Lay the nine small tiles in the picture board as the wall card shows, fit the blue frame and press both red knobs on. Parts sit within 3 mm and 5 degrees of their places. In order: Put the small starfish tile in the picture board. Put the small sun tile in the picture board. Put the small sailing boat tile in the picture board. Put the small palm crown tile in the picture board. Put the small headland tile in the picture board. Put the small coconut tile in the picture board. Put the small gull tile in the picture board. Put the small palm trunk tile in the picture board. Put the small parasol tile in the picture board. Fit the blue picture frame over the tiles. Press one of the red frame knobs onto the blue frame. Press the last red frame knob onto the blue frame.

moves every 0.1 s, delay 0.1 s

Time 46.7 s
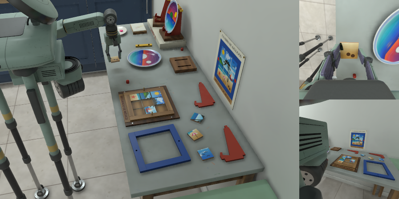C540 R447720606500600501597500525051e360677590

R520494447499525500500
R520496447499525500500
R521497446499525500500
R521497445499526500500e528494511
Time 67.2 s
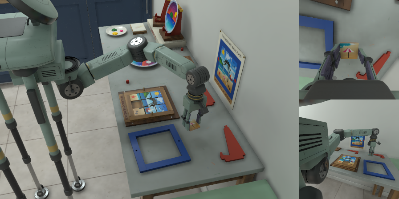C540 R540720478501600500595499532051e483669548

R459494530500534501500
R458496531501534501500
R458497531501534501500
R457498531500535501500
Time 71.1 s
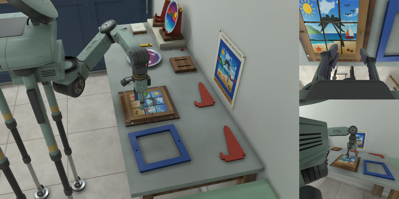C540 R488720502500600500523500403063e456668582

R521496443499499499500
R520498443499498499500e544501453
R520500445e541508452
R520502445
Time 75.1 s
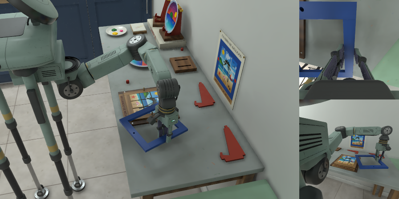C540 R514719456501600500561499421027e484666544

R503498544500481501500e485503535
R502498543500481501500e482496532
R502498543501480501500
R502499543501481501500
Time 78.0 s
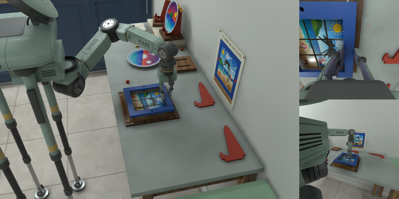C540 R518726529500600500598500522027e449669587

hold
R500503500
R500507500
R500508500
R499507500
R499505500
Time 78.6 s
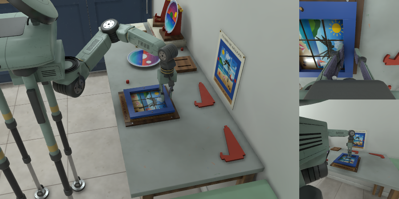C540 R518730529500600500598500522027e449670588

R500504500500500500518
R500502500
hold
hold
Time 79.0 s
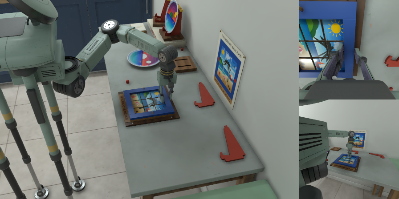C540 R518731529500600500598500522040e449671588

hold
hold
hold
hold
R500493500
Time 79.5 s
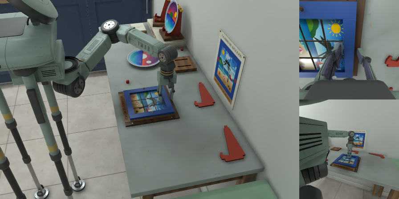C540 R518731529500600500598500522045e449671588

R498485502
R490479509500499500500
R480477516500498500487
R468482526500497500500
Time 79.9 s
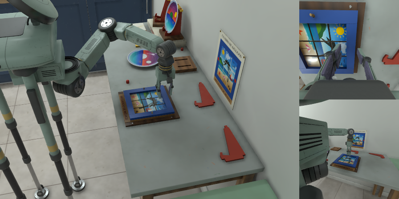C540 R511721534501600500597499524045e443667590

R459489533500496501500
R457494536499496501500
R456497537499496501500
R456500537500496501500
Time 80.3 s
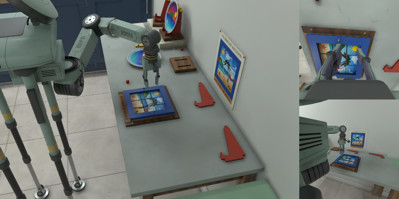C540 R495719548501600500596499529037e419668598

R455503537500495501500
R456506536500495501500
R458509535500496501500
R463514531500497501500
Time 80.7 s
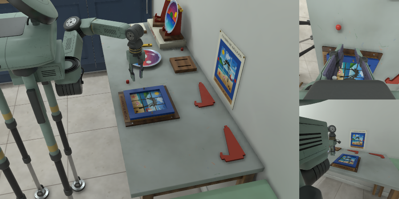C540 R475721564501600499593500536032e393674600

R472515523500497501500
R481513515
R490509508
R497505503501500500500
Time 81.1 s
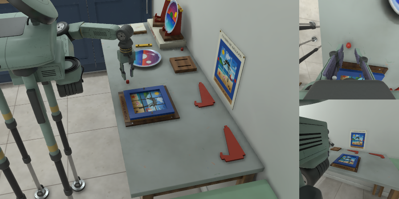C540 R466727572500600499592500538032e381679599

hold
hold
hold
R500507500
R500514500
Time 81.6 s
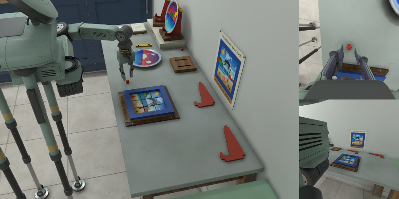C540 R466728572500600500592500538032e381680599

R500515500
R500513500
R500509500
R500505500500500500467
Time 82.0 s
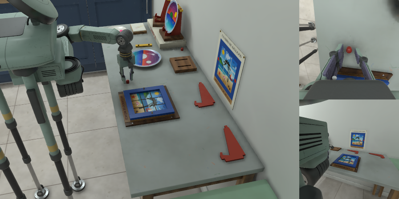C540 R466734572500600500592500538032e381683600

R500502500
hold
hold
R501500499
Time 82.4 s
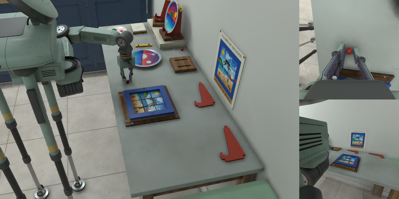C540 R466734572500600500592500538017e381683600

hold
R500500500
hold
hold
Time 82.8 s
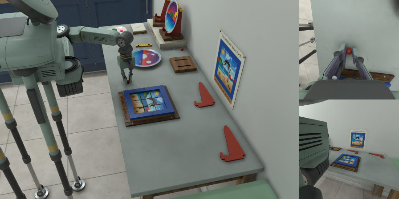C540 R466734572500600500592500538016e381683600

hold
R500488500
R502476498
R507467492
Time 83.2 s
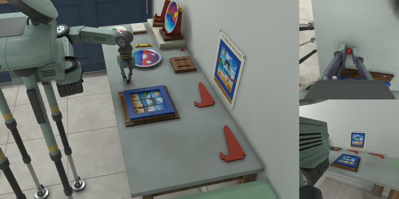C540 R467729571501600500592499538016e381680599

R514467485
R523477477
R530489470
R533499467
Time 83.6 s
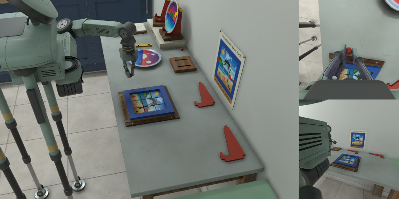C540 R474719564500600500592500538016e396671600

R531504468
R526507473
R520509479
R513508487
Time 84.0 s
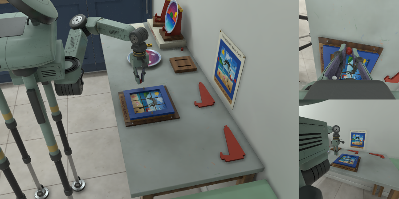C540 R487721551500600500592500538016e413668599

R507506493e508498498
hold
hold
hold
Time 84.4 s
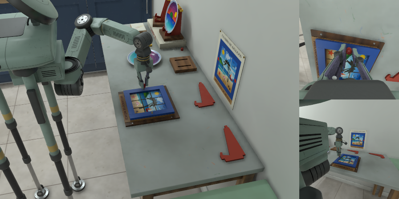C540 R490723548500600500592500538016e415667598

hold
R500501500
R500502500
R500504500
R500504500
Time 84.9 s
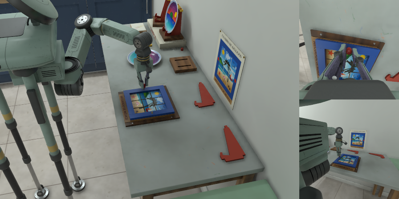C540 R489724548500600500592500538016e415668598

R500504500
R500503500
hold
hold
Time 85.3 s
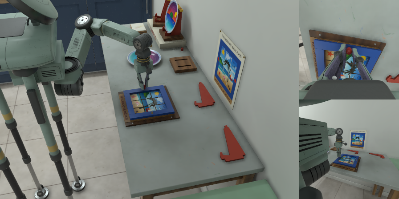C540 R490725548500600500592500538016e415668599

R500503500
R500505500
R500506500
R500506500
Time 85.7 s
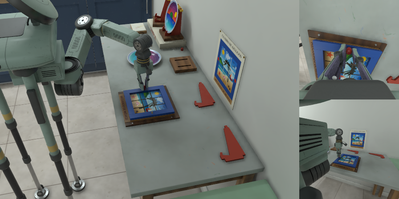C540 R490726548500600500592500538016e415669599

R500508500
R500510500
R500511500
R500512500
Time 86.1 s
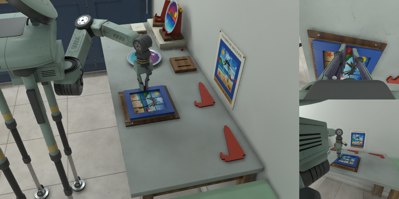C540 R490727548501600500592499538016e415669599

hold
hold
hold
hold
R500506501
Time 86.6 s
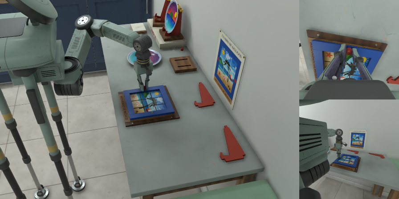C540 R490727548501600500592499538016e415669599

R500502501
R500500500
R500498500
R500497500
hold
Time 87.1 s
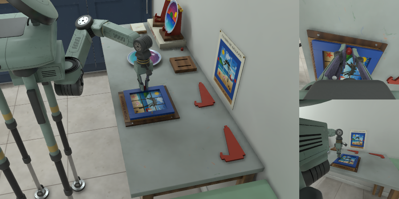C540 R490727548500600500592500538016e415669599

hold
hold
R500499501
R499500501500500500517
R499500500
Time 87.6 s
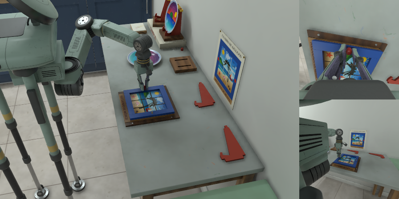C540 R490727548500600500592500538016e415669599

R500500500
hold
hold
hold
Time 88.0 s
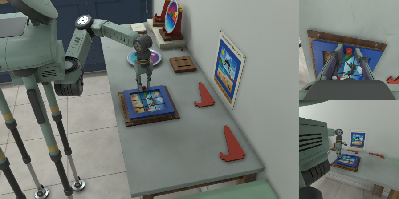C540 R490727548500600500592500538033e415669599

R500499500
R500494500
R500488500
R500484500
R500483500
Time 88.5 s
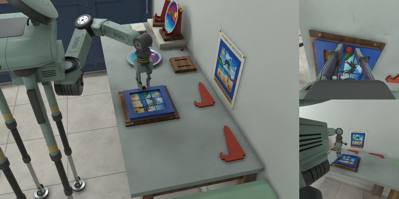C540 R490723548500600500592500538033e415667598

R499486500
R500489500
R500495500
hold
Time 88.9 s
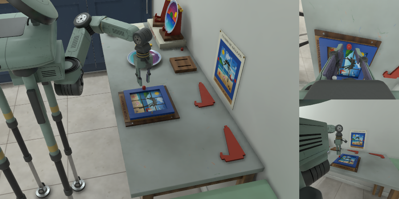C540 R489717548500600500592499538033e414665597

R500500500
hold
B500501500
B505506500
B513514500
B522523500
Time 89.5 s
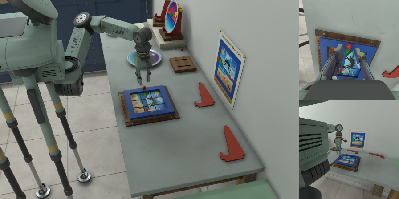C540 R491717551501600501592499538033e416665601

B529530500
B531532499
B529531499
B524526500
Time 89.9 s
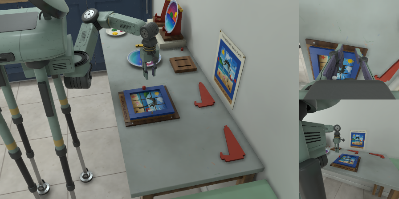C540 R500717565500600500593500538033e426665616

B516517500
B507507500
hold
hold
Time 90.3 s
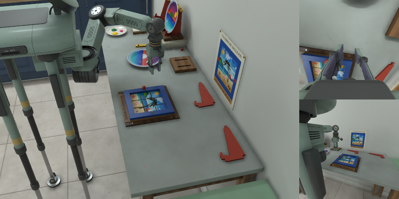C540 R504717572500600500593500538033e429665622

hold
hold
hold
R503500505500496500500
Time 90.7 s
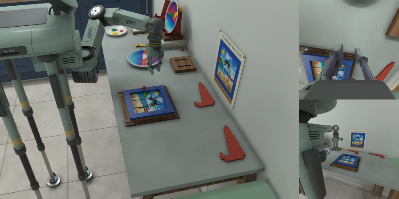C540 R504717572500600500592500539033e429665622

R506500512499491499500
R511500521498483499500
R515500529497476498500
R518501534497473498500
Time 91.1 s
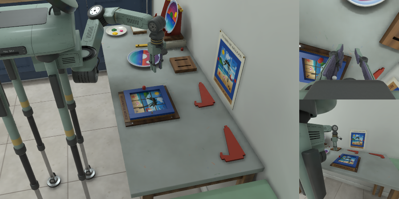C540 R509717580502600498581500559033e427665622

R519501536497471497500
R519500536498471497500e498507503
R518500536499471497500e501514505
R519501536499470496500e501509503
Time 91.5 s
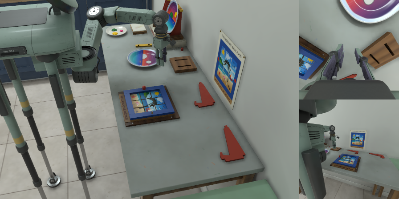C540 R517718597507600496547500588033e426669623

R519500535499471496500e501501500
R519500536500471496500
R519500535500472496500
R520500537501471496500
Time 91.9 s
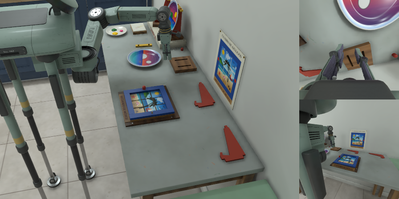C540 R526718612514599499505500600033e428669623

R519500536501471496500
R518500535501472496500
R519500536502471496500
R519500536503471496500
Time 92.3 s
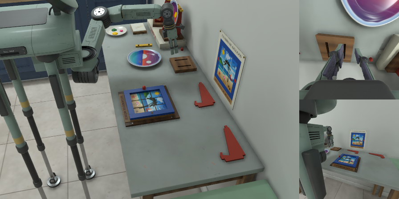C540 R534718628518598507461500592033e433667622

R519500537503471496500
R519500537503471496500
R519501535503471497500
R519503536504471498500
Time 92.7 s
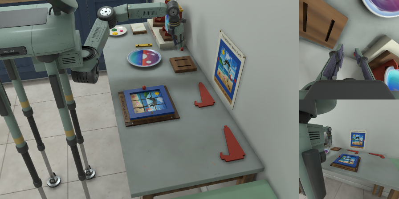C540 R542718645517597518425500566033e443666619

R518506535504473498500
R515512530504476498500
R512517523503481498500
R508516513502489499500
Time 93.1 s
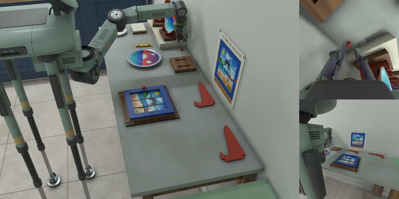C540 R549723658511596527406500535033e455670616

R504513507502494500500
R502506502501498500500
hold
hold
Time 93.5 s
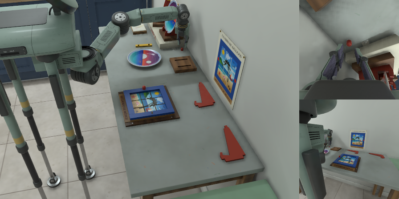C540 R550726660509595529405500530033e458672616

hold
R500509499
R499516499
R499517499
R499513499
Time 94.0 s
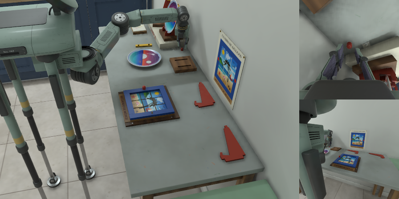C540 R550732659509595529405500530033e457674617

R500509499
R500506500500500500467
hold
R500500499
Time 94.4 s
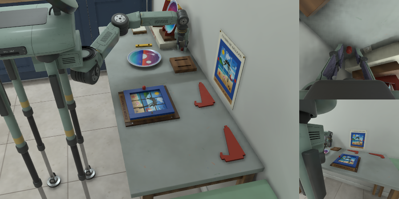C540 R550734659509595529405500530029e457675617

R500500499
hold
hold
hold
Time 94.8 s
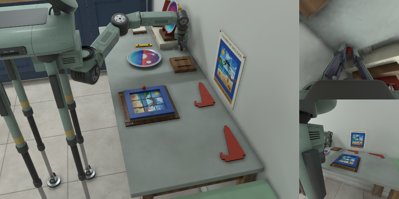C540 R550734659509595529405500530016e457675617

hold
R500489500
R499477497
R496466486500501500500
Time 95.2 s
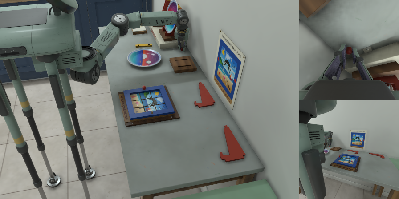C540 R549731659509595529405500530016e456673617

R491463474500502500500
R487469459500504500500e477485504
R483480447499505501500e475501510
R482490442499505501500e477502509
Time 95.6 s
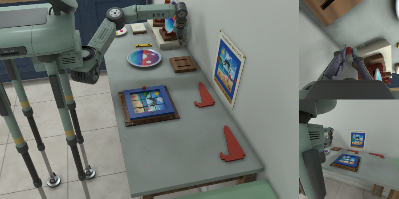C540 R545717644511595529406500535016e447667618

R482495442499504500500e481495504
R481497440499505501500e486501504
R481498439499505501500e491505504
R482498442499505501500e495501502
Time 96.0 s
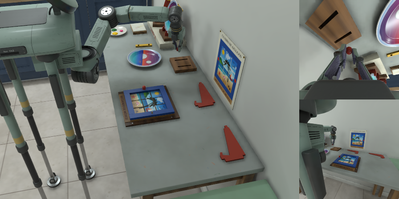C540 R537715619514595529409500542016e440666620

R482498441499505501500
R481499439499505501500
R481500441499505501500
R482500441499505500500
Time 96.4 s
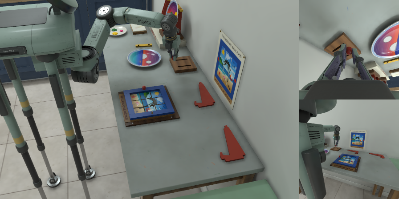C540 R528714593515595528412500548016e440663619

R482500439499505500500
R482501440499505501500e521499493
R482502440499505501500e530509494
R482503440499505501500e532504490
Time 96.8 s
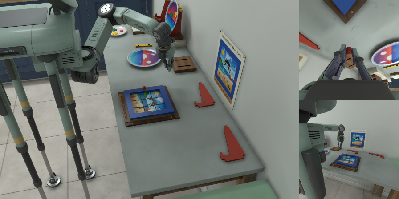C540 R520714567517595526416500555016e449662616

R482502441499505501500e532493482
R481503439499505500500e532487477
R481503440499505500500e539496475
R482504440499505501500e546503471
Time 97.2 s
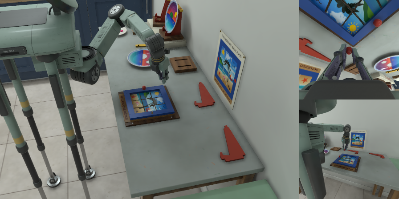C540 R512715541520595525421500561016e464659606

R482505440499505501500e544498464
R482506442500505500500e539492459
R482508444500505500500e543504456
R485512451499505500500e539511460
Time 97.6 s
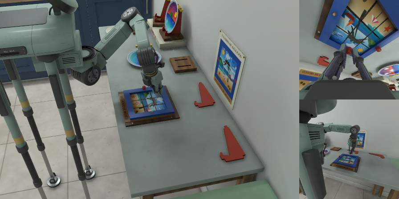C540 R504717515521595524426500567016e483658588

R489515461499504500500e527506466
R493512477
R496508488
R499505496
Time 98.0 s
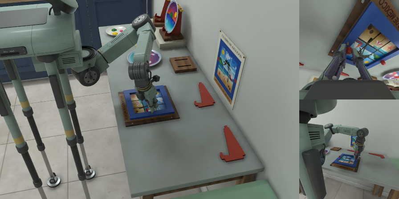C540 R499722501522595523429500570016e491659577

R500502499
hold
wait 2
R500501500
R500503500
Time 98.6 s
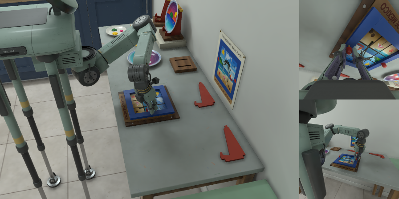C540 R499723500522595522429500570016e491660577

R500504500
R500503500
R500503500
hold
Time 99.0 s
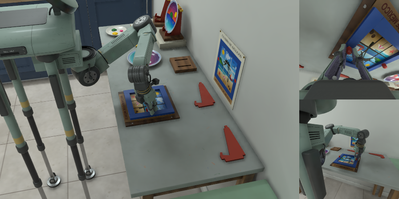C540 R499725500522595522429500570016e492660577

hold
hold
R500502500
R500505500
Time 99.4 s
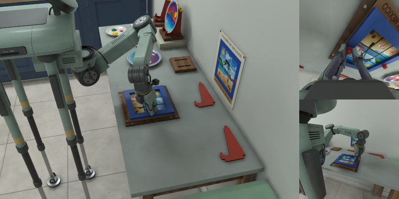C540 R499726500522595522429500570016e492660577

R500506500
R500506500
R500508500
R500510501
